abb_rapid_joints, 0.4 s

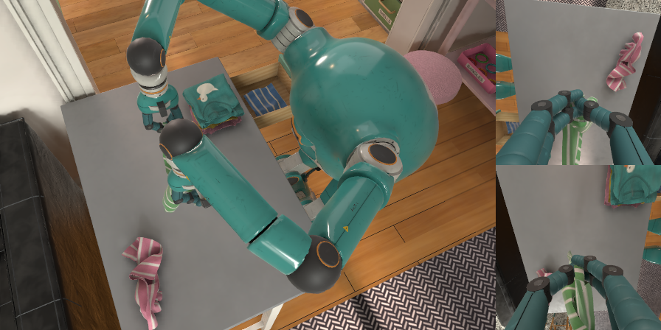R joints 156 53 -95 88 -57 91 61, 512 -50 955, 0 2 -100, -100 -7 0, 0, tips 0 -4 145, 12 -2 145, -12 6 148. L joints 141 69 -74 99 115 -105 -107, 494 155 958, -1 -1 -100, 99 13 -1, 0, tips 0 3 143, 12 -2 146, -12 5 142. Torso joints 274. Base. Camera 522 530 1740, -18 -46 -87, -94 34 2
T_ROB_R: MoveAbsJ [156.1,52.8,-95.3,88.0,-56.8,90.8,61.3], vmax, fine, tool0;
T_ROB_R: g_MoveTo 0.0;
T_ROB_R: Set_thumb [0.0,-3.9,145.3];
T_ROB_R: Set_index [11.5,-2.0,145.2];
T_ROB_R: Set_middle [-11.5,6.5,147.9];
T_ROB_L: MoveAbsJ [140.9,68.7,-73.6,98.8,114.7,-104.6,-107.3], vmax, fine, tool0;
T_ROB_L: g_MoveTo 0.0;
T_ROB_L: Set_thumb [0.0,3.1,142.6];
T_ROB_L: Set_index [11.5,-1.5,146.4];
T_ROB_L: Set_middle [-11.5,4.7,142.5];
Set_torso [273.6];
Set_base [0.0,0.0,0.0];

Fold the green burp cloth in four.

T_ROB_R: MoveAbsJ [156.6,52.1,-95.6,87.4,-57.2,91.7,61.4], vmax, fine, tool0;
T_ROB_R: Set_thumb [0.0,21.1,129.5];
T_ROB_R: Set_index [11.5,-18.7,135.5];
T_ROB_R: Set_middle [-11.5,-16.5,135.7];
T_ROB_L: MoveAbsJ [140.4,68.8,-73.2,99.5,114.0,-104.6,-109.6], vmax, fine, tool0;
T_ROB_L: Set_thumb [0.0,-15.2,131.0];
T_ROB_L: Set_index [11.5,16.8,135.1];
T_ROB_L: Set_middle [-11.5,14.1,136.7];
Set_base [0.1,0.1,0.0];
